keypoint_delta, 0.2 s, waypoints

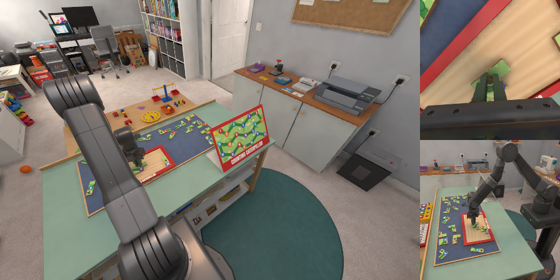R -409 740 574, 0 100 0, 100 0 -1, 10. Base. Head -38 44. Camera 1538, 0 69 72, 100 0 0

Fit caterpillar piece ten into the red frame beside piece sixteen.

R501496500491499500509499500 B500500500 E501500
